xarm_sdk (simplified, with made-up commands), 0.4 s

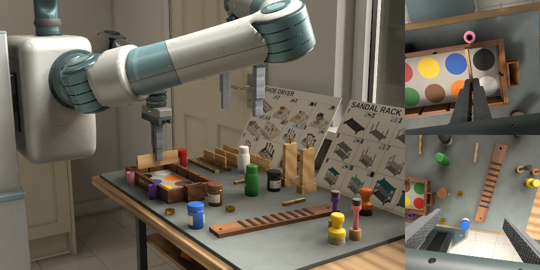R 458 -252 310, 0 0 -100, 0 -100 0, 128. L 428 174 93, 0 0 -100, 0 100 0, 4. Base. Camera -323 -1367 541, 50 84 -22, 86 -52 -1
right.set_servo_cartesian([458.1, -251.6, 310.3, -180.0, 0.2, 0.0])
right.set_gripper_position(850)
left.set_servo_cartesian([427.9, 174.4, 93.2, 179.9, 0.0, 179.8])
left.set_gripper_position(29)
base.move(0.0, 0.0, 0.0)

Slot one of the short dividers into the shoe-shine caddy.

right.set_servo_cartesian([458.3, -251.6, 310.2, -180.0, 0.1, 0.0])
left.set_servo_cartesian([425.3, 173.8, 89.8, 179.9, -0.1, 179.9])
left.set_gripper_position(0)
base.move(0.0, -0.1, 0.0)
